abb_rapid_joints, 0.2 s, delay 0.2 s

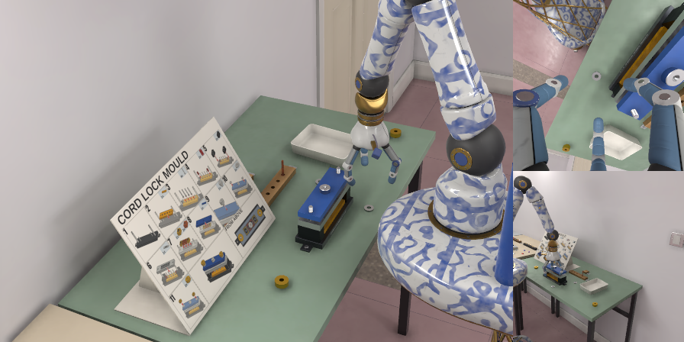R joints 16 20 -13 138 11 23 -40, 331 -144 113, 0 0 -100, 100 1 0, 89, tips 0 -58 147, 43 25 147, -44 25 147. Torso joints 583. Base. Camera -189 1316 1209, 40 -71 -57, -89 -46 -5
MoveAbsJ [16.2,20.0,-12.9,137.6,11.4,23.1,-39.5], vmax, fine, tool0;
g_MoveTo 89.2;
Set_thumb [0.0,-57.8,146.8];
Set_index [42.9,24.7,146.5];
Set_middle [-43.7,25.1,146.8];
Set_torso [583.3];
Set_base [0.0,0.0,0.0];

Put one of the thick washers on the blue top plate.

MoveAbsJ [24.2,33.6,-5.1,137.4,16.5,9.2,-45.3], vmax, fine, tool0;
g_MoveTo 57.0;
Set_thumb [0.0,-43.8,145.4];
Set_index [25.9,14.9,132.6];
Set_middle [-27.2,15.3,133.2];
Set_base [0.1,0.0,0.0];
